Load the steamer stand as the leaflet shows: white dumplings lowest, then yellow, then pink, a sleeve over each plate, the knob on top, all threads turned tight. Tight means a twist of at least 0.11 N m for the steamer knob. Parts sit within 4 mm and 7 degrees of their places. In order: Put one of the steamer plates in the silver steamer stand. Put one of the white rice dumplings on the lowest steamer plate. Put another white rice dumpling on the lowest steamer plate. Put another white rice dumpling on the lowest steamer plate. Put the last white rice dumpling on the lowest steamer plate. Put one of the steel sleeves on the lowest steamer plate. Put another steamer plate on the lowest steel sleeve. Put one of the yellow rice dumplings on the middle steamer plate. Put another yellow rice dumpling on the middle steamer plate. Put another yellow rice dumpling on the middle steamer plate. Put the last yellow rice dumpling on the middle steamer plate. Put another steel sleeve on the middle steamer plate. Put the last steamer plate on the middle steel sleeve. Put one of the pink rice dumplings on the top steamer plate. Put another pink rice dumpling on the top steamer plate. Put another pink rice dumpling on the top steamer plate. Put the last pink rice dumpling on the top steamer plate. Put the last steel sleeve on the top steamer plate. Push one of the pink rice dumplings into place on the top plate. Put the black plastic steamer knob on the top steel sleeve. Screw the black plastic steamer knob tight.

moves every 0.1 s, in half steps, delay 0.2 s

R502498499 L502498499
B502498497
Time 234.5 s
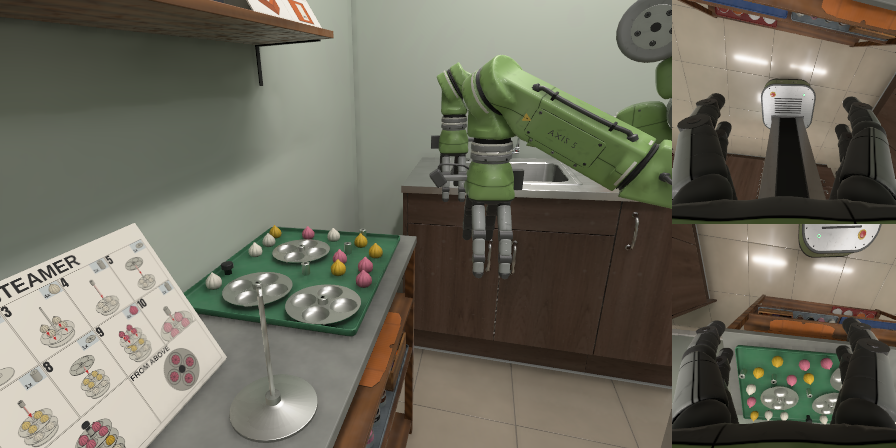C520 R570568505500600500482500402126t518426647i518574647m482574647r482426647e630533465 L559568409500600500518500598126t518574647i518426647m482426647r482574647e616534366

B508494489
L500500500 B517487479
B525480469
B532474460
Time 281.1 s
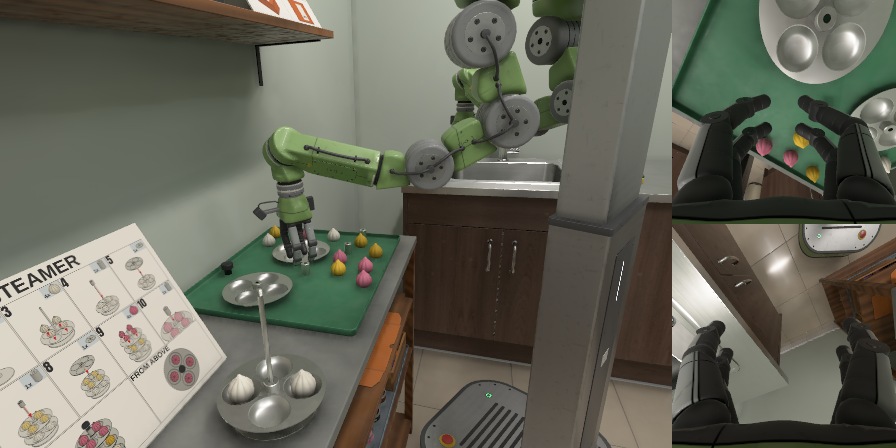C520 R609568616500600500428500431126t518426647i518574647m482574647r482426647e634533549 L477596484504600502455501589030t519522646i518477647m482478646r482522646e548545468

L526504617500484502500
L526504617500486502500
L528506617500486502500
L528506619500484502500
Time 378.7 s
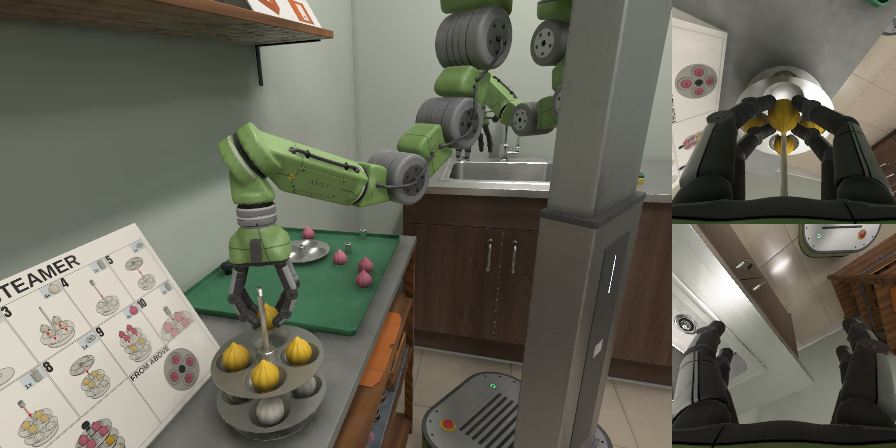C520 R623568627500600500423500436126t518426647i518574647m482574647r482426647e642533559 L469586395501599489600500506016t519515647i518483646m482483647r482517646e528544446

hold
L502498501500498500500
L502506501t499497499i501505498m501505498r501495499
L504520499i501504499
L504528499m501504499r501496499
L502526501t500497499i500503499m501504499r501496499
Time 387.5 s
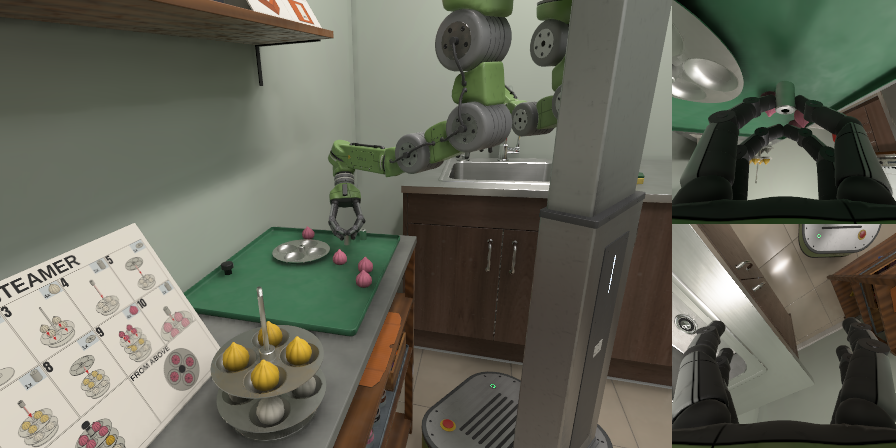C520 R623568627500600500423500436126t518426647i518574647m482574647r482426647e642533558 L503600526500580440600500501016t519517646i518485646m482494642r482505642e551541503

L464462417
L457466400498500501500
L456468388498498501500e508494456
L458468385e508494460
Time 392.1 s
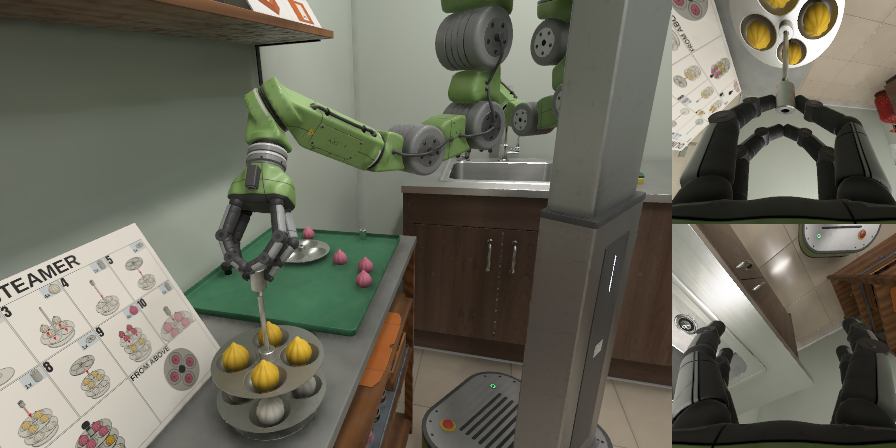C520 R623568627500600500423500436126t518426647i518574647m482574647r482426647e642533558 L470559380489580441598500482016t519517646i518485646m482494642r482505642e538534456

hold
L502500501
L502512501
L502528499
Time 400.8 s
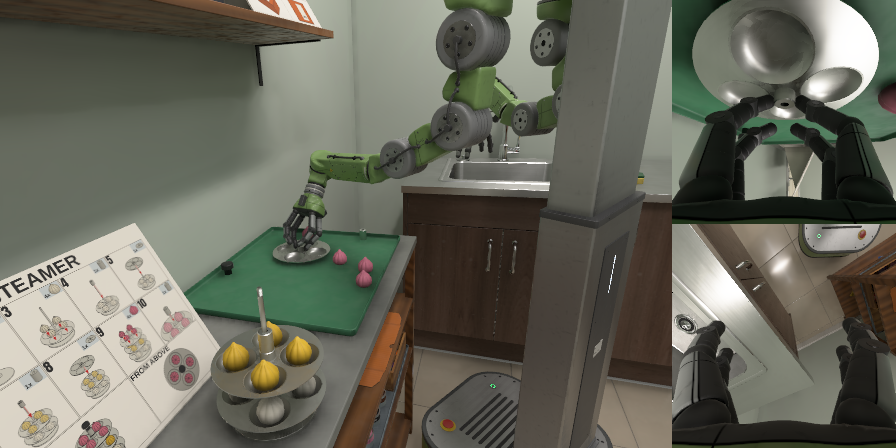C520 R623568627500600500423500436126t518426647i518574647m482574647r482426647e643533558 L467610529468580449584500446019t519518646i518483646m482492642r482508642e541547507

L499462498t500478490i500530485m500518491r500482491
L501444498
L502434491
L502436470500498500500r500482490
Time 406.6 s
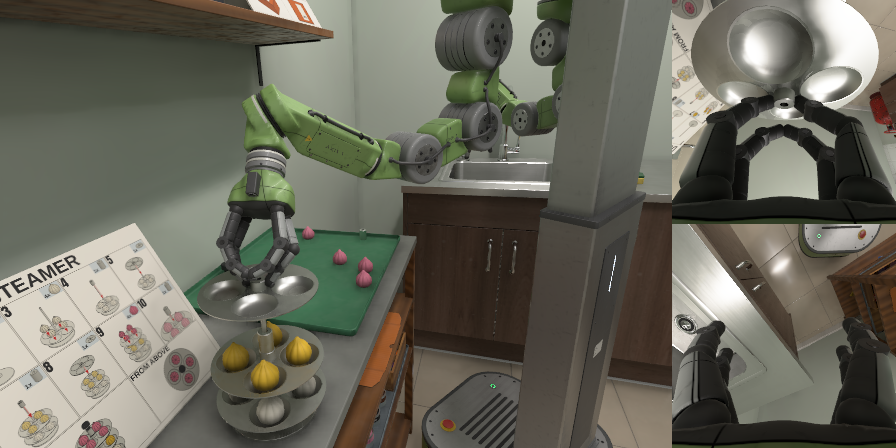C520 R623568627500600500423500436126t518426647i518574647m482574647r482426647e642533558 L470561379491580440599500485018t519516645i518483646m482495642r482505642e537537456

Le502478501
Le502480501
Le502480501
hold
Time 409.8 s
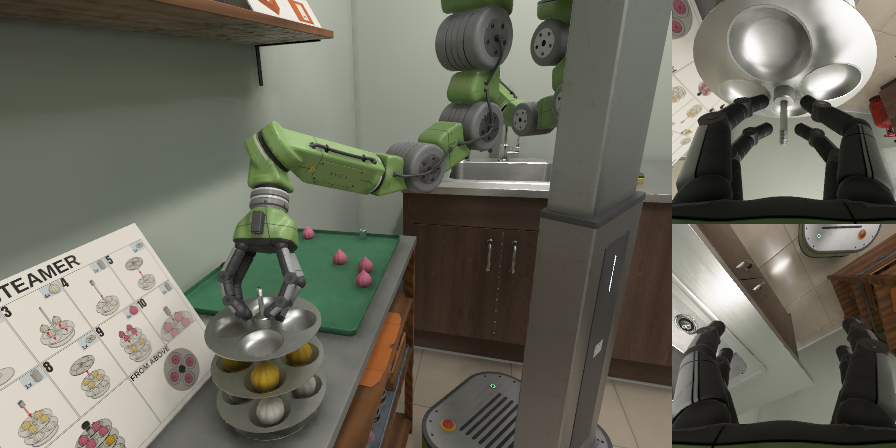C520 R623568627500600500423500436126t518426647i518574647m482574647r482426647e642533558 L470575380492580440599500486034t519525646i518475646m482477645r482523646e539542457

L510438551t500500501
L510442559508498500500r500501500
L510460557518498497500
L508486560536500494500
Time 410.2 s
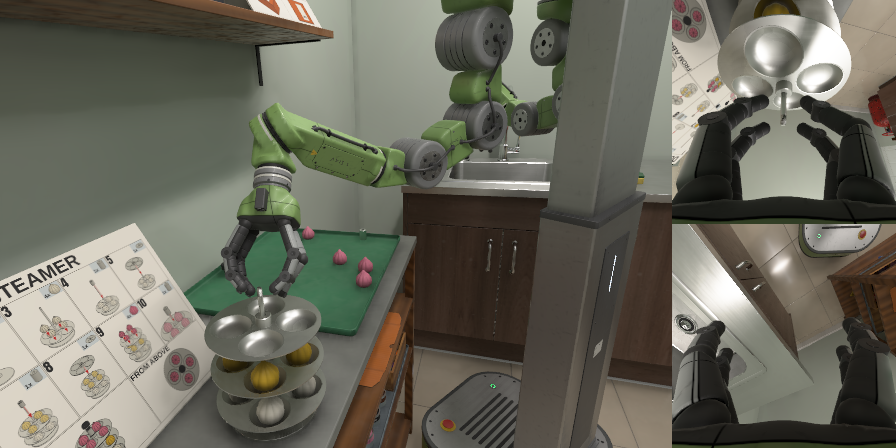C520 R623568627500600500423500436126t518426647i518574647m482574647r482426647e642533558 L471564391492581442599501486034t519525647i518475646m482475646r482525647e540539461

L508510566556500493500
L508520566566500490500
L509522562562500491500
L507518548548500495500
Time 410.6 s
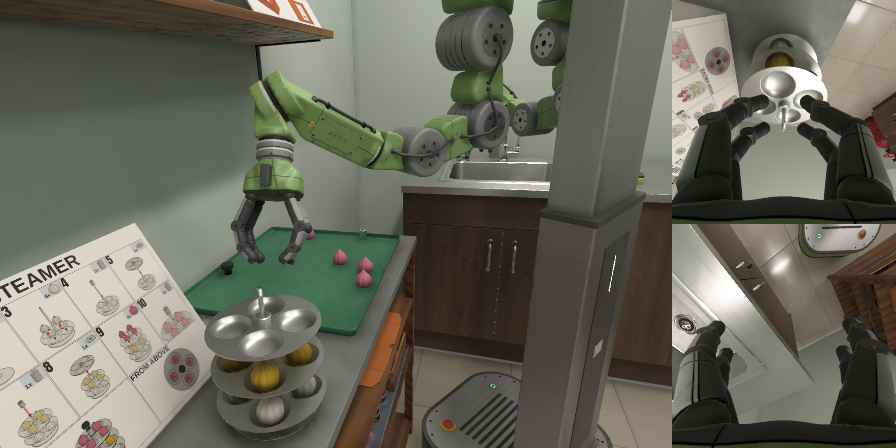C520 R623568627500600500423500436126t518426647i518574647m482574647r482426647e642533558 L473564404495595468599500487034t519525647i518475646m482475646r482525646e537531458

L505512532532500497500
L504506515518500497500
L504502505
hold
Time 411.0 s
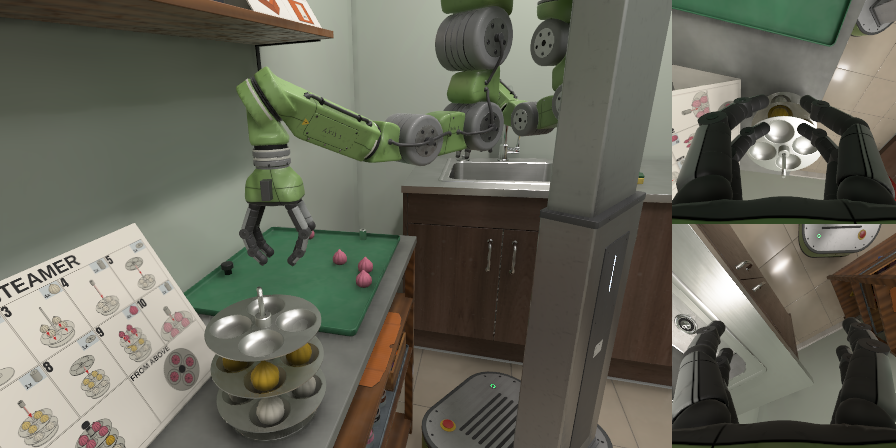C520 R623568627500600500423500436126t518426647i518574647m482574647r482426647e642533558 L474568414500600499599500486034t519525647i518475646m482475646r482525646e536527455

hold
hold
L504498499
hold
L504498499
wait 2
B499499501
B492493504
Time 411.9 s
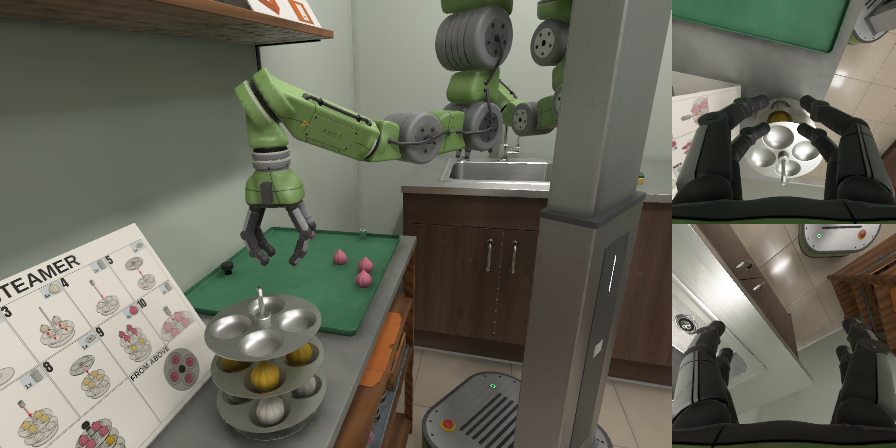C520 R623568627500600500423500436126t518426647i518574647m482574647r482426647e642533558 L474568414500600500599500486034t519525647i518475646m482475646r482525646e536527455

L504498499 B480483510
B470473516
B465468519
B466469518
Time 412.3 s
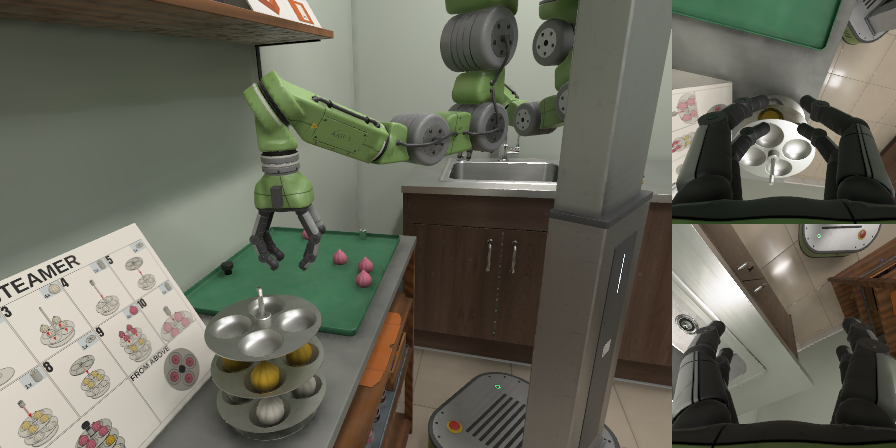C520 R627568626501600500425500434126t518426647i518574647m482574647r482426647e651533557 L484569408501600500599499489034t519525647i518475646m482475646r482525646e547527451

B473476514
B484487508
hold
hold
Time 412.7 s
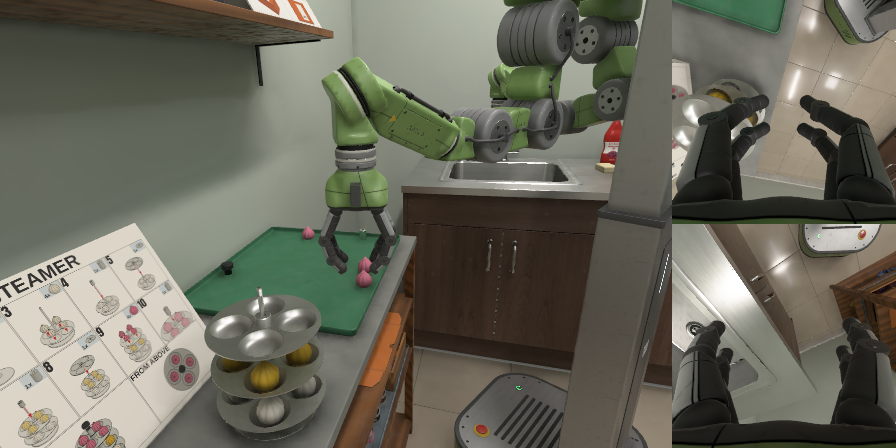C520 R642568623499600500427499431126t518426647i518574647m482574647r482426647e664533556 L509567400499600500600501494034t519525647i518475646m482475646r482525646e565527445

hold
hold
hold
hold
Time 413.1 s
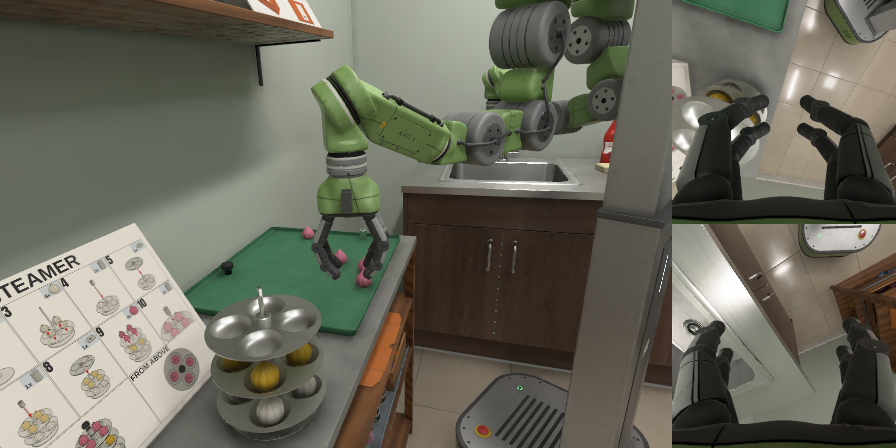C520 R637568624501600500428500431126t518426647i518574647m482574647r482426647e663533556 L503569400501600500600499493034t519525647i518475646m482475646r482525646e564527445

hold
hold
hold
hold
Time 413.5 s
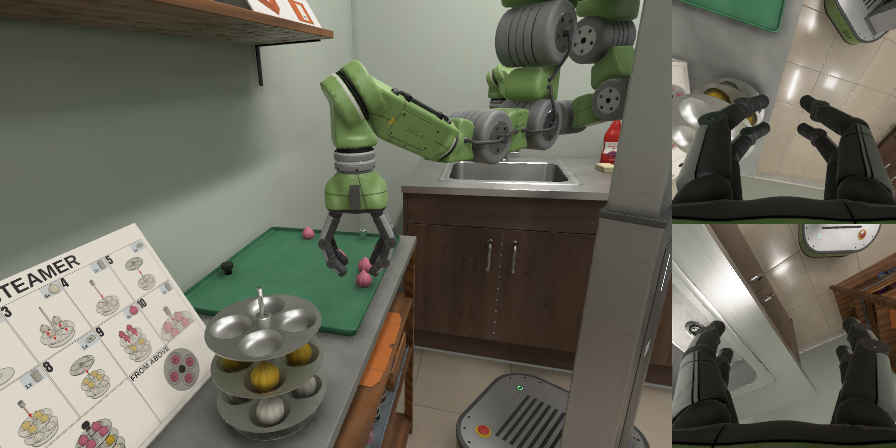C520 R639568623500600500427500431126t518426647i518574647m482574647r482426647e663533556 L506568400500600500600500494034t519525647i518475646m482475646r482525646e564527445

L502508522500506500500
L508518547500514500500
L510530578502532500500
L506538599504552501500
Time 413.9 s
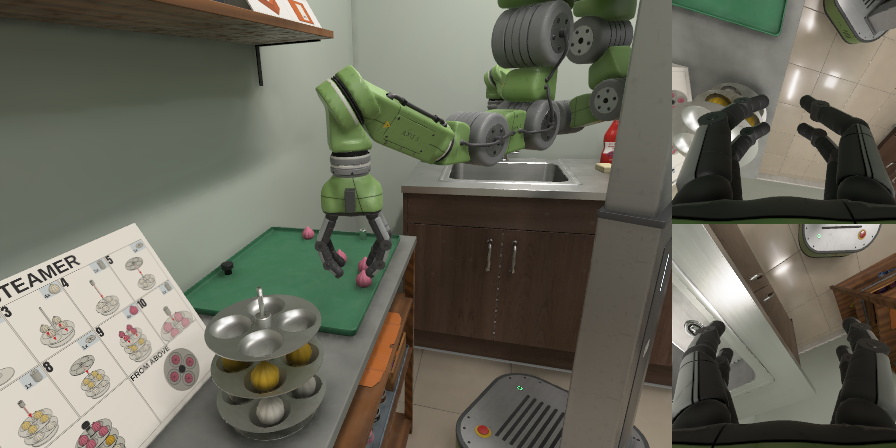C520 R639568623500600500427500431126t518426647i518574647m482574647r482426647e663533556 L506571407500600500599500485034t519525647i518475646m482475646r482525646e566529448

L502544612506566499500
L503546614505572497500
L502544612505574497500
L502546612507574496500
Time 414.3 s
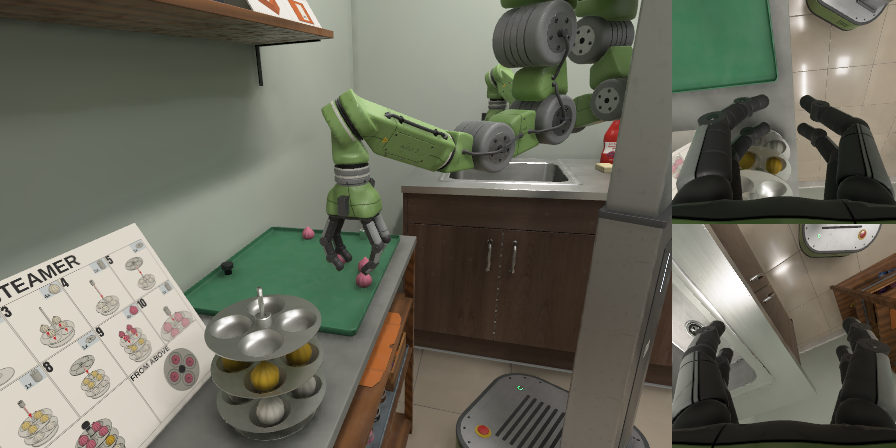C520 R639568624500600500427500431126t518426647i518574647m482574647r482426647e663533556 L506581432502600502579500439034t519525647i518475646m482475646r482525646e573535459

L504546611505574495500
L507544613504574497500e521510532
L511544614502574500500e526512529
L517544611501572504500e532516526
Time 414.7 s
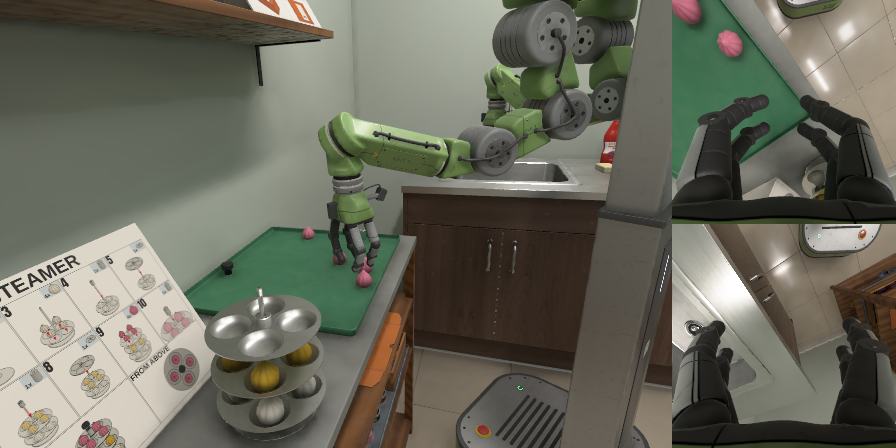C520 R639568623500600500427500431126t518426647i518574647m482574647r482426647e663533556 L507590454507600502540499408034t519525647i518475646m482475646r482525646e578538467

L520544600502564508500
L523540581502554512500
L518534547502534510500
L508528521501514506500
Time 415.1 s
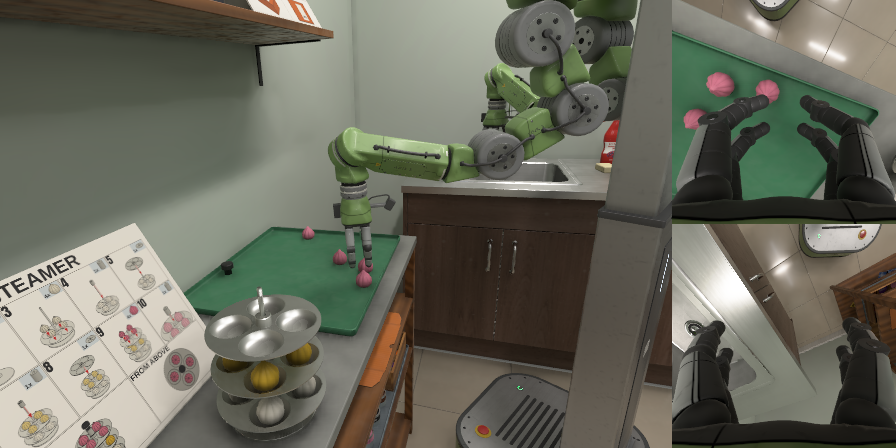C520 R639568624500600500427500431126t518426647i518574647m482574647r482426647e663533556 L510600476502600499491500400034t519525647i518475646m482475646r482525646e586542472

L503516505502504502500
hold
hold
hold
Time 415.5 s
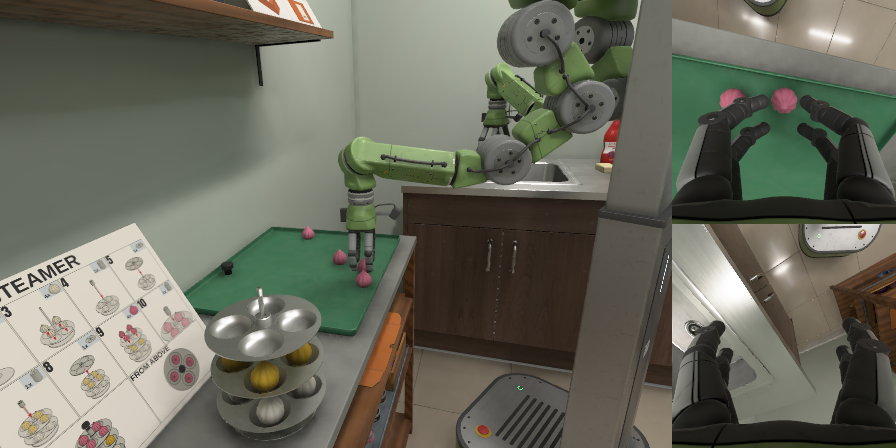C520 R639568624500600500427500431126t518426647i518574647m482574647r482426647e663533556 L511604479500600500484500401034t519525647i518475646m482475646r482525646e588544472

hold
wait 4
L500500498
L500500498
hold
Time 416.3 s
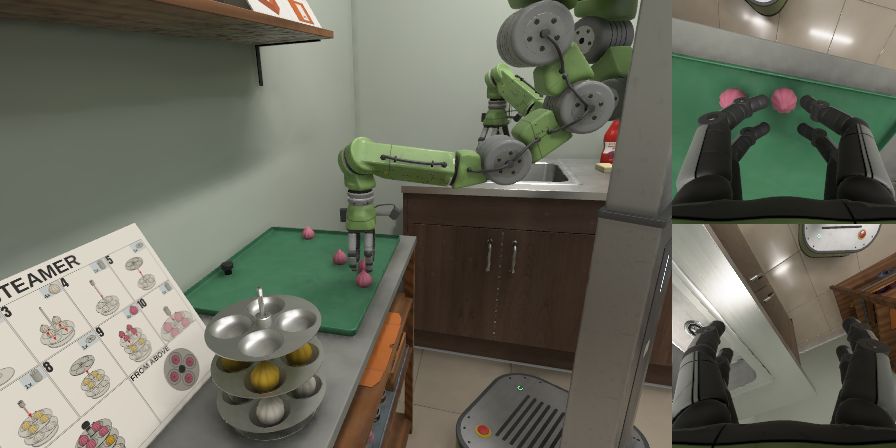C520 R639568624500600500427500431126t518426647i518574647m482574647r482426647e663533556 L511604479500600500485500401034t519525647i518475646m482475646r482525646e588544472

hold
L502496498500482500500
L502494500500462500500
L500492500500442500500
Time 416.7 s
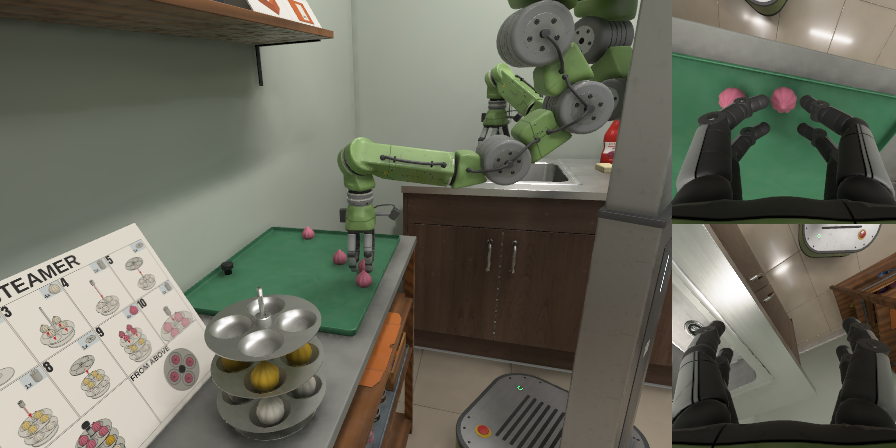C520 R639568624500600500427500431126t518426647i518574647m482574647r482426647e663533556 L511604478500600500490500400034t519525647i518475646m482475646r482525646e588544472

L502492500500424500500
L502490498500414500500
L502490500500412500500
L502490500500412500500e498504500
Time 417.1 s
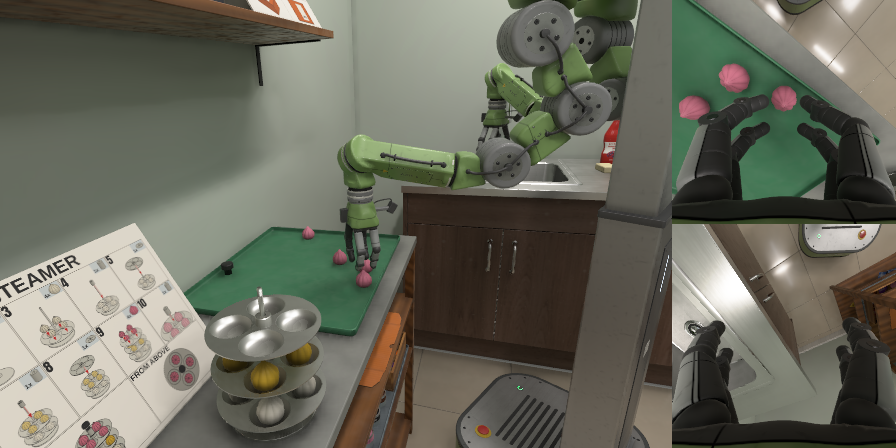C520 R639568624500600500427500431126t518426647i518574647m482574647r482426647e663533556 L511602479500600500543500410034t519525647i518475646m482475646r482525646e588546472

L502492500500414500500e498502500
L502496498500424500500
L502504498500440500500
L502514500500462500500
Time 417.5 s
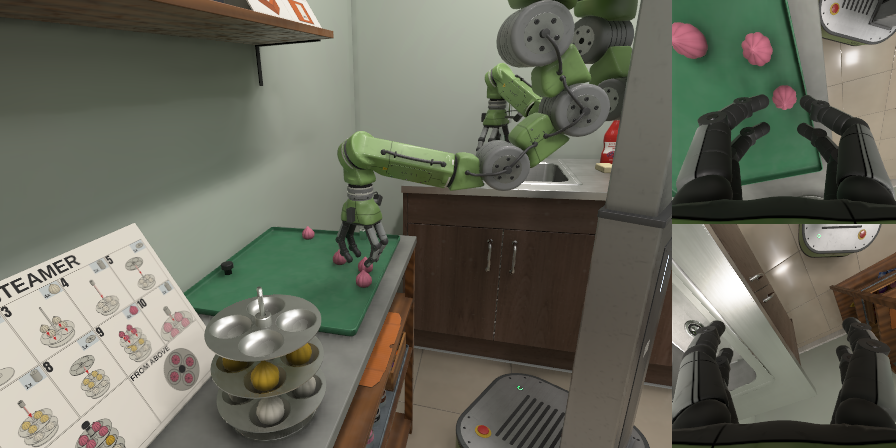C520 R639568624500600500427500431126t518426647i518574647m482574647r482426647e663533556 L511601479500600500588500453034t519525647i518475646m482475646r482525646e587548472

L500520500500482500500
hold
L502504498
hold
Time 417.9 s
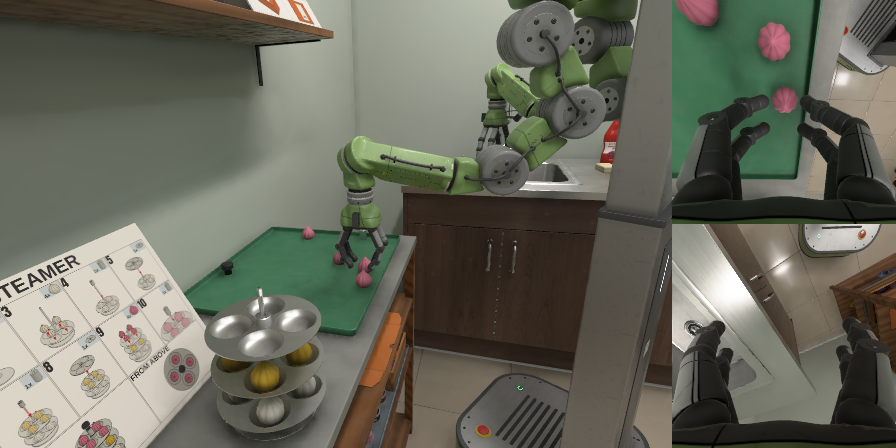C520 R639568624500600500427500431126t518426647i518574647m482574647r482426647e663533556 L511604479500600500595500470034t519525647i518475646m482475646r482525646e587550472

hold
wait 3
L504522499
L504542499
L502544500
